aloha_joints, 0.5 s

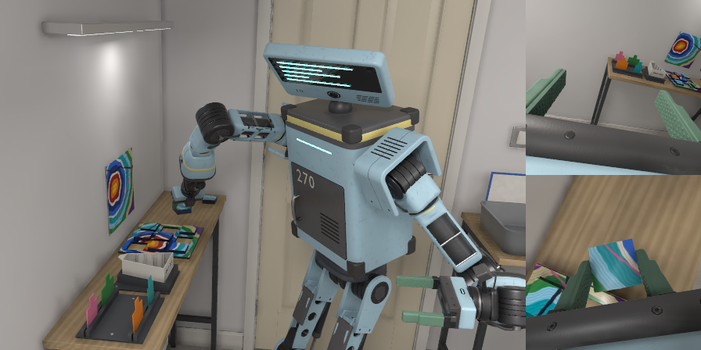R joints 116 -14 142 120 12 -7 81, 309 -526 83, -3 -66 -75, -100 5 0, 54. L joints -24 27 68 111 128 -83 117, 230 506 258, 77 -63 -7, -63 -78 5, 110. Torso joints 507. Base. Camera 919 1077 782, -49 -82 -31, -87 50 5
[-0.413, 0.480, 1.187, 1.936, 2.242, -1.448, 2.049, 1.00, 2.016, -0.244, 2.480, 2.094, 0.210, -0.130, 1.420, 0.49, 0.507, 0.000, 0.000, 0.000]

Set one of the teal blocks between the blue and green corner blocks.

[-0.413, 0.479, 1.188, 1.937, 2.243, -1.448, 2.049, 1.00, 1.997, -0.287, 2.494, 2.252, 0.035, -0.530, 1.352, 0.40, 0.507, 0.000, 0.000, 0.000]
